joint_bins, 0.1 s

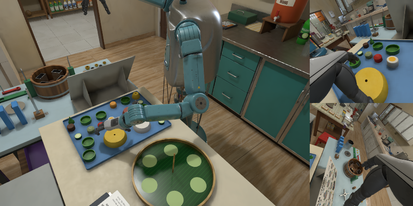R joints 114 0 -62 75 63 -110 66, 504 35 479, 0 0 -100, 100 0 0, 96, tips 15 -12 123, 21 106 124, 4 106 125. L joints -6 39 27 97 66 -64 -9, 421 470 59, 9 -32 -94, -99 -9 -7, 96, tips 15 26 115, 21 -118 117, 4 -119 118. Torso joints 326. Base. Camera 240 1146 813, -2 -76 -65, -100 3 0

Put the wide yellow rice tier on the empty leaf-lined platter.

128 128 128 128 128 128 128 255 128 128 128 128 128 128 128 128 128 128 128 128 128 128 128 128 255 128 121 131 128 132 130 128 130 128 128 128 128 128
